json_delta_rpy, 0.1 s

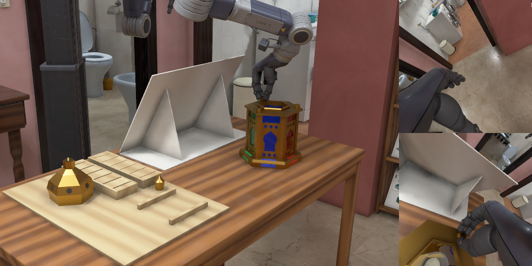R 514 -197 176, 0 -1 -100, -55 84 -1, 7, tips 15 35 125, 24 57 126, 6 58 125, -10 40 60, -21 40 54. L 244 548 355, 0 0 -100, -50 -86 0, 96, tips 15 12 123, 21 -106 124, 4 -106 125, -13 -107 122, -28 -104 102. Base. Camera 283 -1621 553, 3 94 -33, 100 -3 1

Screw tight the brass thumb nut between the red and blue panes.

{"right": {"position": {"x": -0.2, "y": 0.3, "z": -0.9}, "rotation": {"roll": -0.3, "pitch": 0.2, "yaw": -11.6}, "grip": 0.00, "thumb": {"thumb_x": 0.0, "thumb_y": 1.2, "thumb_z": -0.1}, "ring": {"ring_x": 0.1, "ring_y": 1.0, "ring_z": -2.4}, "little": {"little_x": 0.0, "little_y": 0.3, "little_z": -1.2}}}
